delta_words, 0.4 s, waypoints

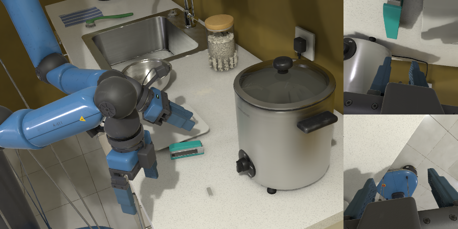R -156 587 624, 0 100 0, -39 0 -92, 94. L -54 631 913, 76 64 6, -9 0 100, 35. Camera 726, -9 55 83, 99 15 0

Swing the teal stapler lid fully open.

R down 9 tipaway 0 L left 1 down 9
